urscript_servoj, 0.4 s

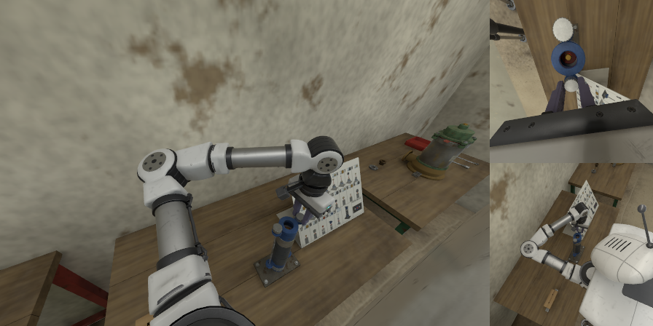R joints -6 99 74 126 73 97 141, 432 -316 311, 0 0 -100, 99 10 0, 25. Torso joints 671. Base. Camera 248 -38 736, 71 -35 -61, -44 -90 0
servoj([-0.0996, 1.7339, 1.2926, 2.2003, 1.2758, 1.6963, 2.4658])
rq_move(196)
set_torso([0.671])
set_base([0.000, 0.000, 0.0000])

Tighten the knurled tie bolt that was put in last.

servoj([-0.0866, 1.7032, 1.2786, 2.1972, 1.2897, 1.7325, 2.8728])
rq_move(170)
